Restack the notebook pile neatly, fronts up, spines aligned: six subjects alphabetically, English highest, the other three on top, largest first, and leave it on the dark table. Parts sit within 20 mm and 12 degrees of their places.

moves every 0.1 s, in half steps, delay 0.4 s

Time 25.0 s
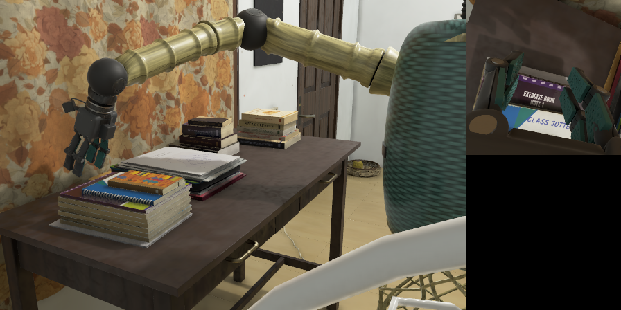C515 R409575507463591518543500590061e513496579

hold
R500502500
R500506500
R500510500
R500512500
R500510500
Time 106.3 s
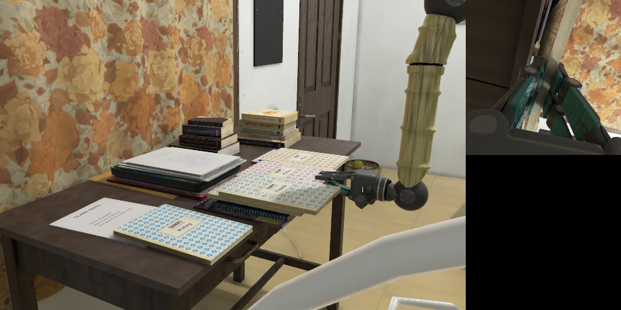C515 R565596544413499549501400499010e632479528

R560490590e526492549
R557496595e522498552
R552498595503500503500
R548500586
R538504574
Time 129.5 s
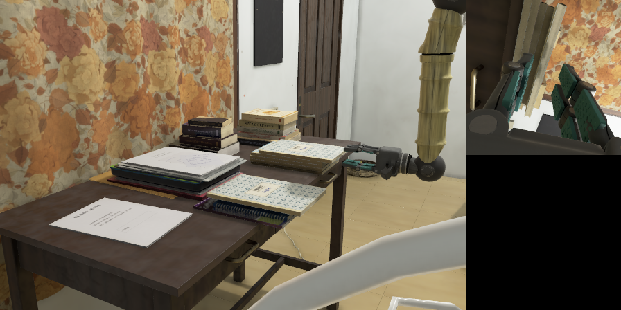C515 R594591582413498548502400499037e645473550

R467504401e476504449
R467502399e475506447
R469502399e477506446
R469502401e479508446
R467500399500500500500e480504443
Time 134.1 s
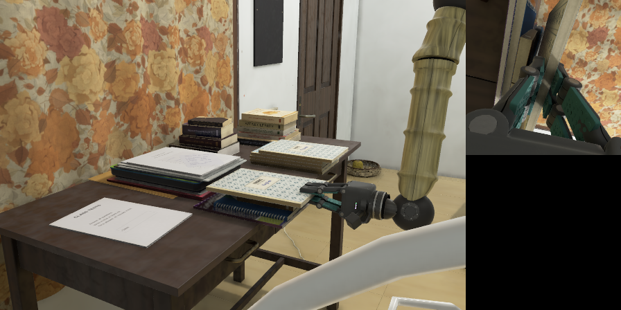C515 R547589496413499549501400499010e627479505

hold
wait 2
R515496527
R532492557
R544490581e516478543
R549490590e517478549
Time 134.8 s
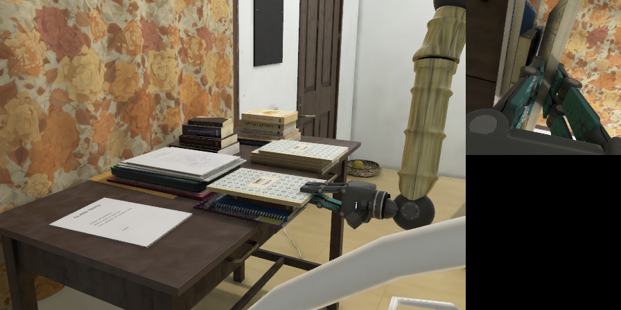C515 R547588496413499549501400499010e628479505

R551492589501502504500e517484555
R552492593e520482557
R552492593e522482558
R549490591e524482556
R549490591e525484553
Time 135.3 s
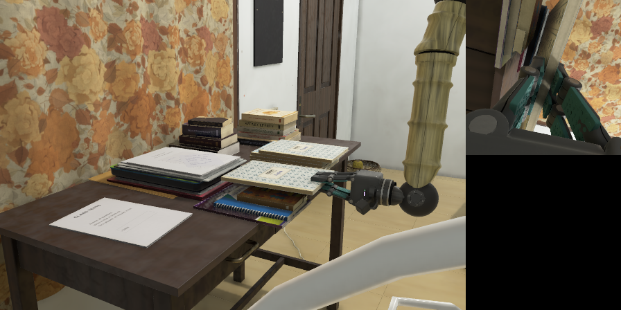C515 R558587517412498548502400499010e632473518

R552492593e525486555
R552492593e527486554
R551490591e529486552
R551490591e529488552
R551490591e527490548
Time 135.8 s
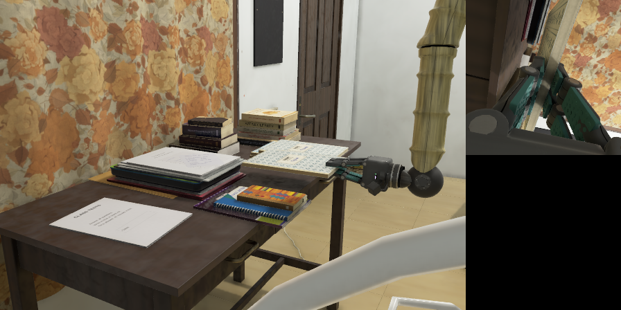C515 R573585543412498548502400500010e640469533

R552492593
R551492591
R545492584
R536498577
R513512557
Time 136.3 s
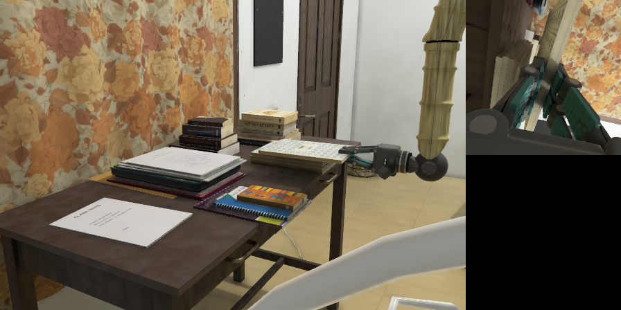C515 R587583569412498548502400500010e648465548

R490524536
R470522526e482526503
R462512520
R464504518
R467500516
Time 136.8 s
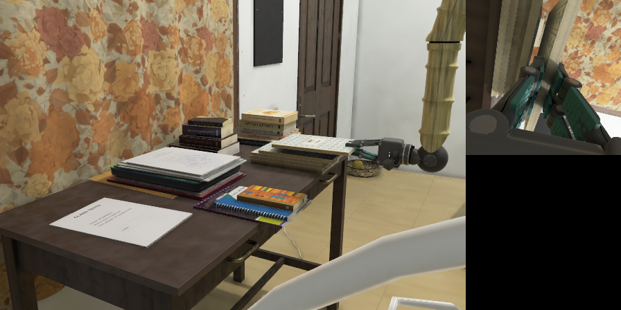C515 R593586587413498549502400499010e653467557

R480502510
R496502501502500499526
R503500497
hold
hold
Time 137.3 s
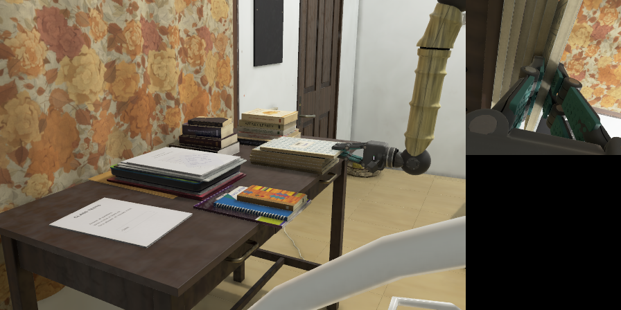C515 R584588592413498549502400499010e651471557

hold
hold
hold
R527500485
R551500469
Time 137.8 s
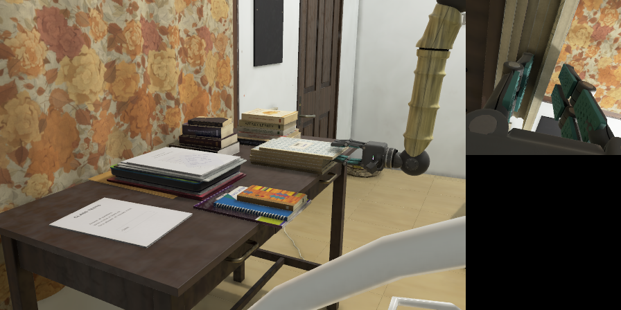C515 R584588592413498549502400499037e650471557

R551498461
R531498457501500502522
R501504443e483504478
R477508426e472508465
R464508411500500500500e469510459
R460508406e467510456
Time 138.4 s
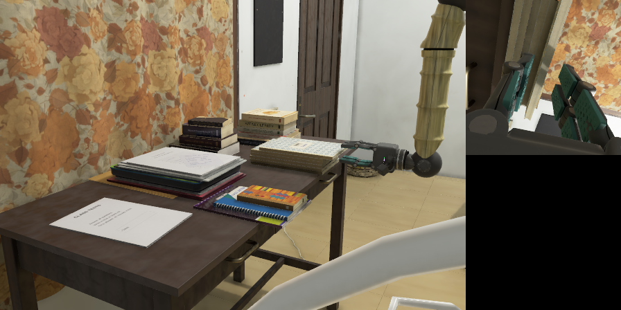C515 R592589586413498549501400499037e651470557

R458510406e467512454
R458510404499498498500e468514451
R457510402e468514449
R459508402e469516447
R459510402e470516444
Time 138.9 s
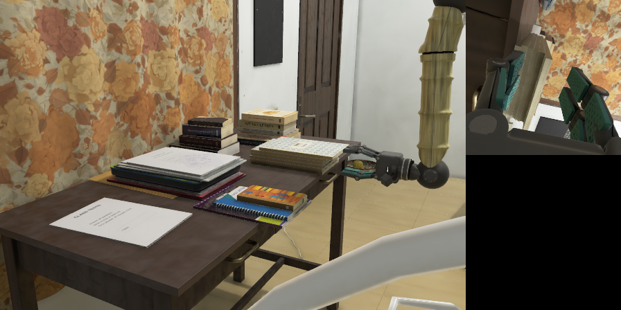C515 R587591566413498549502400499059e644473549

R458510404e472516444
R458510406e472518444
R460510406e474518443
R460510404499500498500e476518443
R458508404e478520444
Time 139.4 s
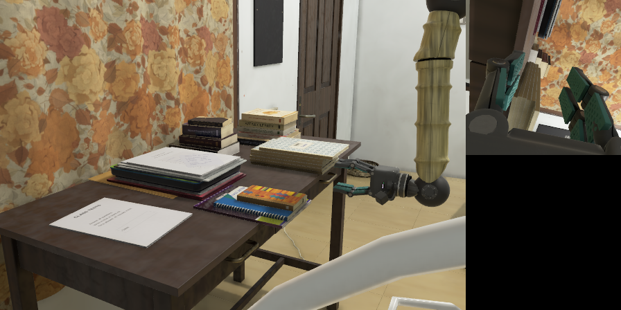C515 R574594537413499549501400499059e633478531

R458508404e480520441
R458510406e482522441
R461510416e484520448
R462508432e488514455
R462504464
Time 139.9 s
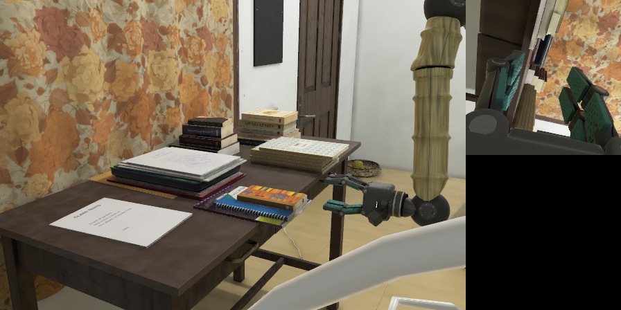C515 R562597511413499549500400499059e627484515

R462502493
R476500503497498499500
hold
hold
hold
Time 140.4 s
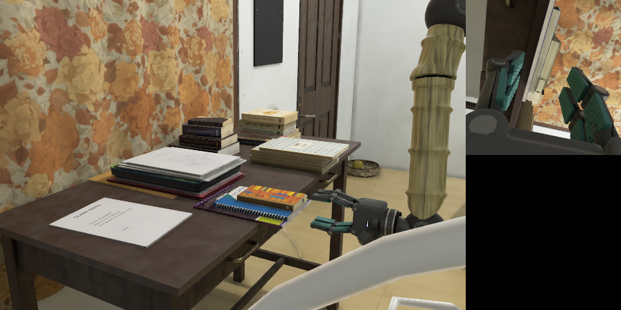C515 R551599494413499550500400499059e624489505

hold
hold
hold
R501500502
hold
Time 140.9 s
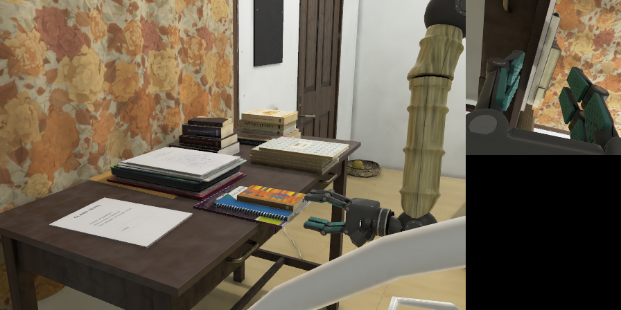C515 R549599494413500549500400500059e624488506

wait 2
R484500509
R466500519
R459500523
R461500523
R464498520
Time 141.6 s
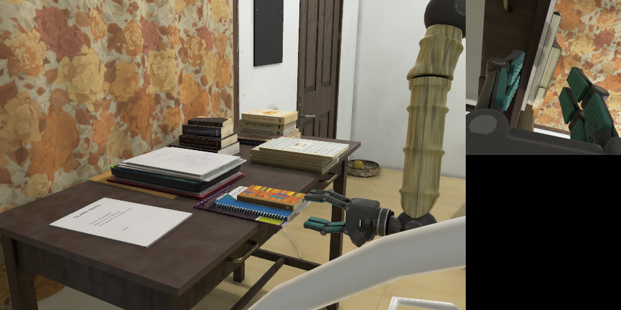C515 R549599495413501549500400500059e624488507

R471498515
R483500507
hold
hold
R502498499500500500481
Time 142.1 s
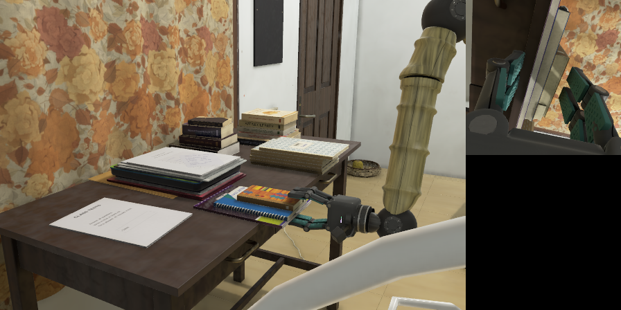C515 R538599501413500549500400500059e623490510

hold
hold
hold
R500500500500500500461
R500496500
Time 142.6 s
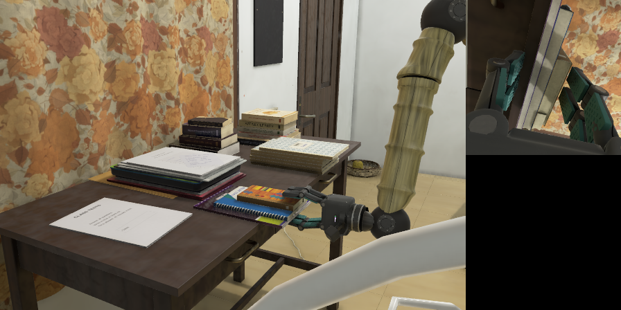C515 R537599501413500549500400500045e623490510

R500494500
R500490500
R499486498
R499476498504500505500
R502470499505500509500
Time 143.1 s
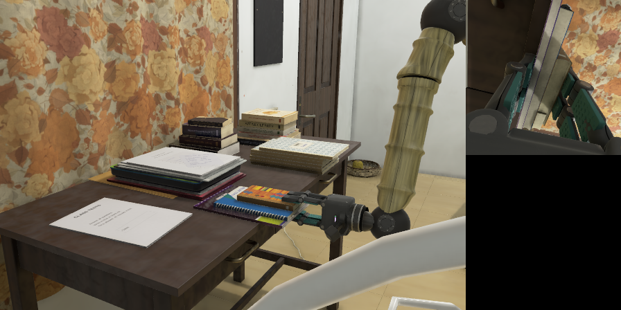C515 R537599501413501549500400501032e624490510

R502478499
hold
hold
hold
hold
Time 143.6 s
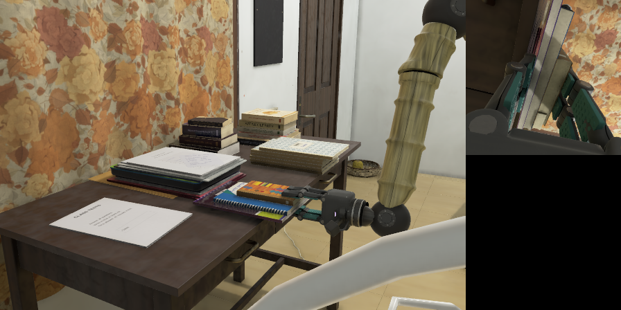C515 R537594501413499549501400500032e625487510

hold
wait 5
R518486524
R536474549
R549462569
R553460576
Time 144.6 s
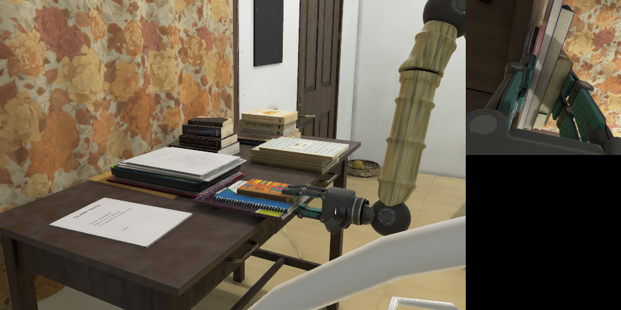C515 R537594501413499549501400500032e625487510

R554460580e531456547
R556460579
R556460579
R557462581
R557466581
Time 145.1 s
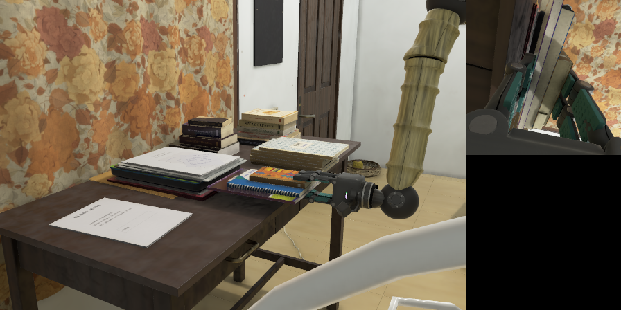C515 R548587517412499548501400500032e632476523

R557472581
R556482579e533480544
R555490577
R556494579
R559496582
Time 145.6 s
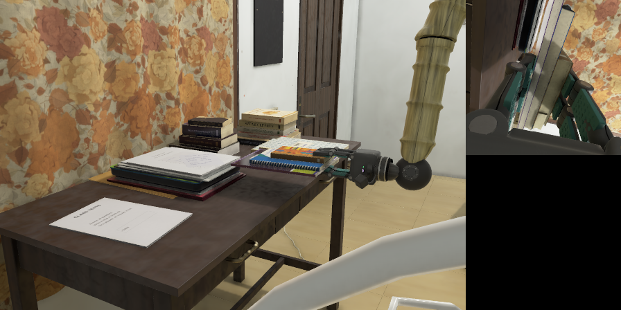C515 R564578539412499548501400500032e644464539

R560496584
R560496584e530498541
R559496582503502503500e528498537
R558496580e529500539
R550500574e524504537
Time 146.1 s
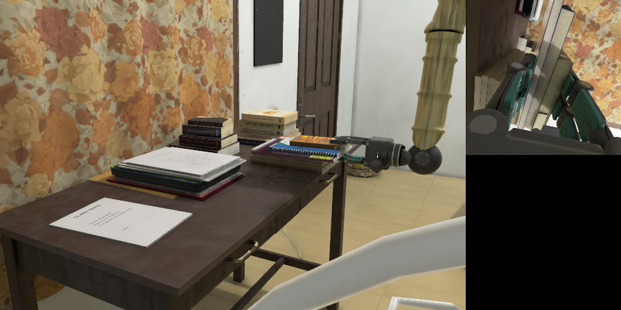C515 R579577561412499548501400500032e654461552

R537506564e516510533
R510516545e502524527
R487526531e487536519
R469520522e482532510
R462510520e487520504
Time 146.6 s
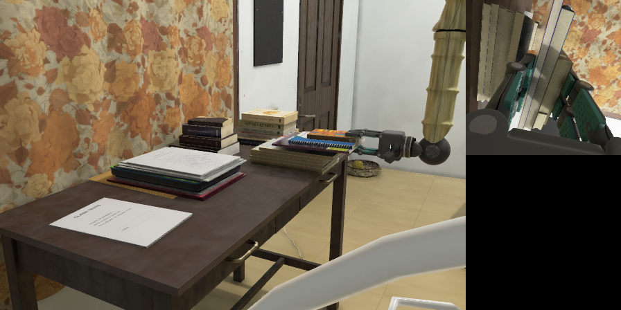C515 R594577583412499548501400499032e662460562

R464498518e492512502
R467500516e492512502
R482502510e492512502
R498504501501500504526
hold
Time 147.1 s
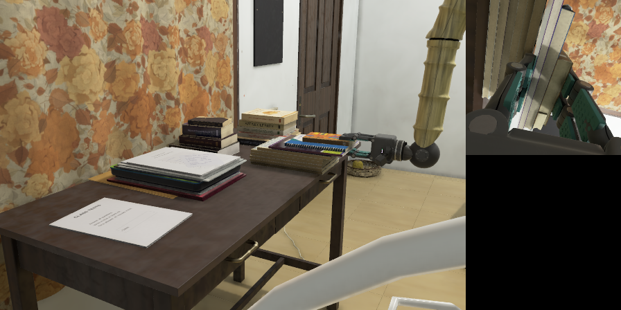C515 R588582591413498549502400499032e659465564

hold
hold
hold
hold
hold
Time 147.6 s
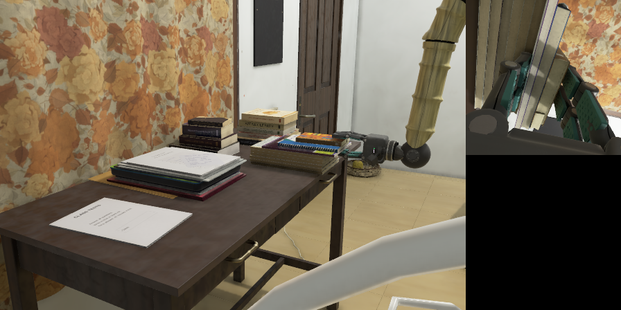C515 R585583593413497549503400499059e658467565

R528500483
R555498468
R559494467499500498500
R544492474498500494504
R519486486494500487500
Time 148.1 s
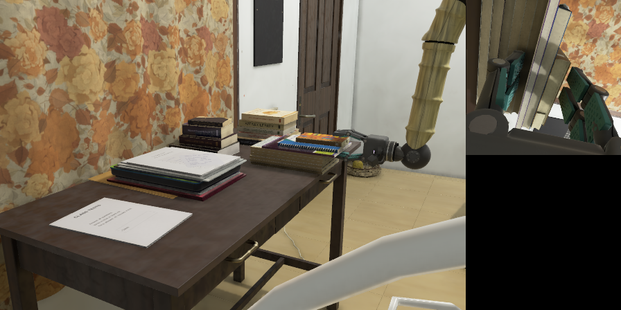C515 R586583593413496549503400498058e659467565

R497478497489500478500
R489472504486500475500e541428462
R485474505487500477500e536434462
R474484512491500486500
R465494517496500493500
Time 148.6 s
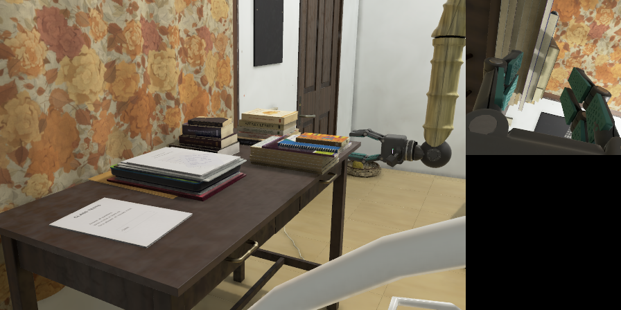C515 R596581587413505549496400502062e665457562

R462500520
R462498520
R464498520
R468496518
R485486511
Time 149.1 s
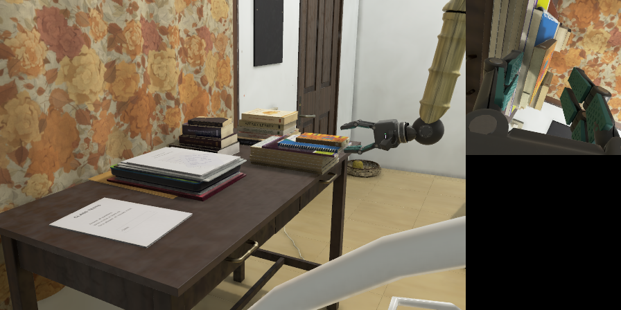C515 R590577590415521547482402510062e669449557

R500474506
R494478508
R479490513
R469500516e487508493
R474500517e488508495
